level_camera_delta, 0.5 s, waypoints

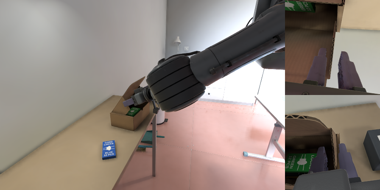R 4 316 921, -83 46 30, 31 -7 95, 24. L -83 318 733, -77 48 43, -52 -7 -85, 24. Base. Camera 478, -1 35 94, 100 2 0

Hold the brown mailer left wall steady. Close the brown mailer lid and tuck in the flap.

R549428467519466486500 L514445470476534498500 B500500500
